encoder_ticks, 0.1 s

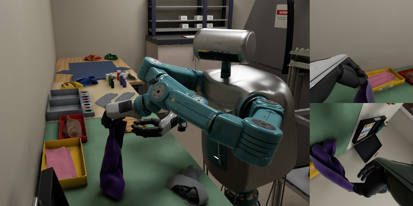R joints 123 -14 -101 107 23 -99 15, 501 129 218, 93 -37 -1, 36 92 -14, 24, tips 16 28 124, 21 66 125, 4 66 125. L joints 115 55 -84 117 67 -49 90, 582 110 231, 18 -66 -73, -98 -8 -17, 0, tips 14 -39 125, 22 -48 125, 5 -47 126. Torso joints 192. Base. Camera 701 1020 589, -27 -91 -31, -96 28 0
3446,1894,900,3270,2313,921,2218,24,16,28,124,21,66,125,4,66,125,3356,2675,1089,3376,2807,1494,3070,0,14,-39,125,22,-48,125,5,-47,126,192,0,0,2048

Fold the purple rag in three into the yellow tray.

3411,1919,910,3264,2276,934,2182,23,15,28,124,21,66,126,4,66,125,3355,2675,1088,3375,2807,1495,3070,0,17,-62,116,19,-35,119,5,-40,122,192,0,0,2048
